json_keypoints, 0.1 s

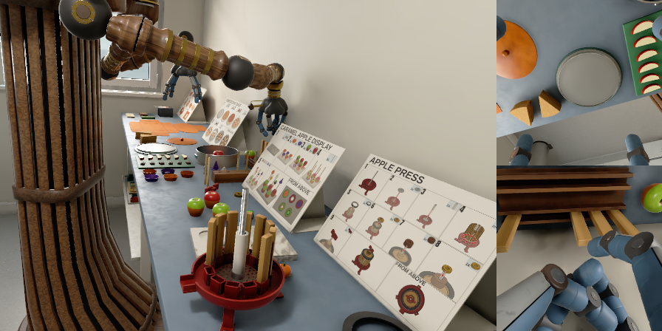R 668 358 180, 8 19 -98, 40 89 21, 0, tips 0 34 120, 27 0 179, 0 27 179, 18 0 147. L 217 601 286, 0 0 -100, 71 -71 0, 195, tips 0 110 179, 110 0 179, 0 -110 179, -110 0 179. Base. Camera 495 -1229 479, 5 96 -28, 100 -2 9
{"right": {"points": [658.9, 334.4, 297.0, 664.0, 348.8, 177.5, 672.0, 366.7, 181.7], "thumb": [0.0, 33.9, 119.8], "index": [27.0, -0.4, 178.7], "middle": [0.0, 27.3, 179.0], "ring": [18.0, 0.1, 147.4]}, "left": {"points": [216.0, 601.4, 406.4, 292.6, 525.0, 286.8, 140.5, 677.5, 286.0], "thumb": [0.0, 109.8, 178.8], "index": [109.8, 0.0, 178.8], "middle": [0.0, -109.8, 178.8], "ring": [-109.8, 0.0, 178.8]}, "base": [0.0, 0.0, 0.000]}

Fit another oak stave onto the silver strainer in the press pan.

{"right": {"points": [658.8, 335.1, 295.4, 663.9, 349.4, 175.9, 671.9, 367.2, 180.1], "thumb": [0.0, 33.9, 121.7], "index": [27.4, -0.4, 178.8], "middle": [0.1, 27.3, 179.0], "ring": [18.4, 0.2, 146.3]}, "left": {"points": [216.1, 601.7, 406.3, 292.5, 525.3, 286.7, 140.4, 677.8, 285.9]}, "base": [0.0, -0.1, 0.000]}
